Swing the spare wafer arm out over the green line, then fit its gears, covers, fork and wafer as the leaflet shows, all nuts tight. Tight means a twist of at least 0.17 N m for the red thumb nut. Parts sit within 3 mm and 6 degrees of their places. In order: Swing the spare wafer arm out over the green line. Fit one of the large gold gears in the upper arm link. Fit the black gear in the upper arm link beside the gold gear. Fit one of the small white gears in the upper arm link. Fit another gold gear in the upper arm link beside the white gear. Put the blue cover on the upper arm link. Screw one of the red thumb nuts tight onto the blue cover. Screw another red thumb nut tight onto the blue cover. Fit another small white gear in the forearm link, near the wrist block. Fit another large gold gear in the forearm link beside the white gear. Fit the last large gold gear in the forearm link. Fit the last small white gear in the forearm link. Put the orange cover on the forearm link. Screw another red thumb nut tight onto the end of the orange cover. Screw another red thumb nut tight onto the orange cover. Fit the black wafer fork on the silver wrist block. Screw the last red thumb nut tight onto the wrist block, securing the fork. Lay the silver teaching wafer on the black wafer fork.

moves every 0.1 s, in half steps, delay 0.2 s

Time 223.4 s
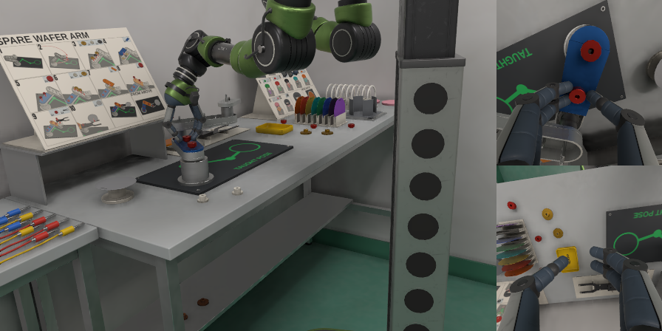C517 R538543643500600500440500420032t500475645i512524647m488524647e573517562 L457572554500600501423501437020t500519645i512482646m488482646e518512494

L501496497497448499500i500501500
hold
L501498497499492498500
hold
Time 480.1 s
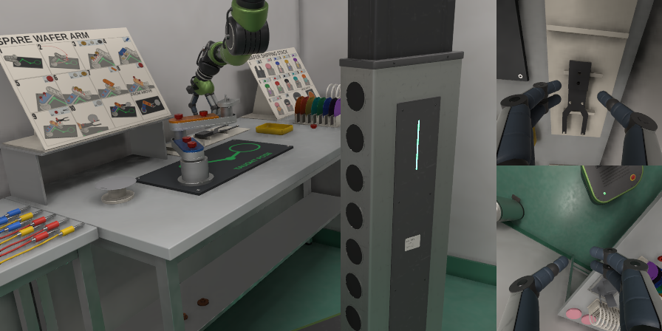C517 R651543644500600500400500494032t500475645i512524646m488524647e612517565 L460582660500600500418500557053t500536645i512466646m488465646e502509569

hold
L499512496500502500500
L498526494
L498540494
L499546496
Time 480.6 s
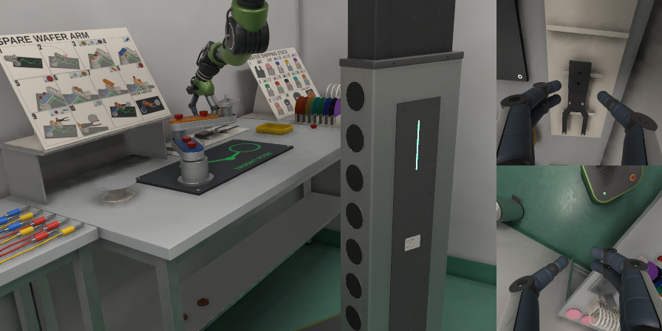C517 R651543644500600500400500494032t500475645i512524646m488524647e612517565 L460584659500600500419500558053t500536645i512466646m488465646e502509569

L499542498
L501536497
L501526497
L501518497
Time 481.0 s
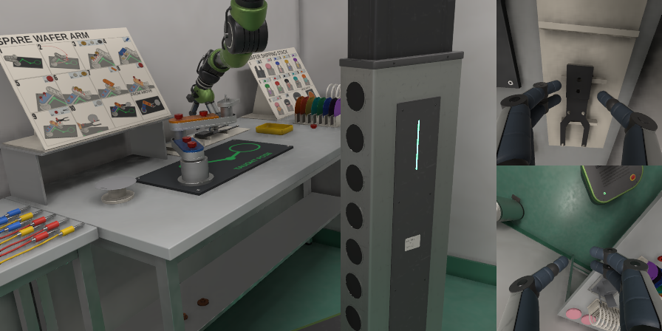C517 R651543644500600500400500494032t500475645i512524646m488524647e612517565 L460590659500600499419501558053t500536645i512466646m488465646e501508571

hold
hold
hold
hold
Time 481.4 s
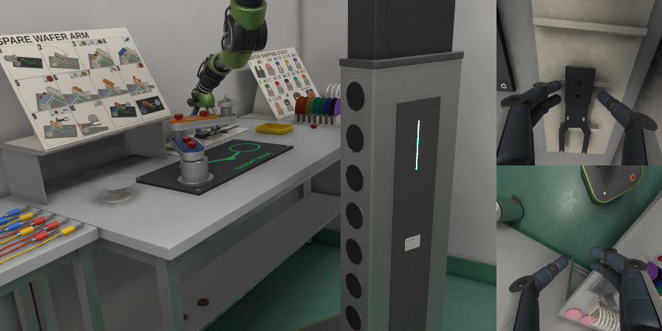C517 R651543644500600500400500494032t500475645i512524646m488524647e612517565 L460593659500600500419500558053t500536645i512466646m488465646e501508572

Lt500496500i500504500m500504500
Lt500495500i500505500
Lt500495500m500505500
Lt500495500i500505500m500504500
Lt500495500i500505500m500504500
Lt500495500i500505500m500504500
